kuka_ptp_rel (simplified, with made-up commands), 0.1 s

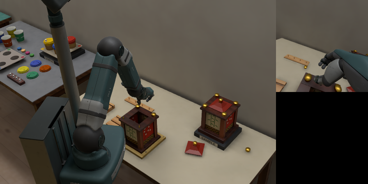R joints -79 39 117 -19 36, 130 562 225, -31 25 -92, 62 78 1, 34, tips 15 23 124, 24 71 125, 6 71 125. Torso joints 753. Base. Camera 498 -873 1361, -21 78 -59, 97 22 -7

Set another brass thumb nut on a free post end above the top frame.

PTP_REL {A1 0.05, A2 -0.08, A3 0.10, A4 -0.03, A5 -0.07}
GRIP(33.6)
SET_base({forward 16.8, left -0.3, turn_left -2.71})
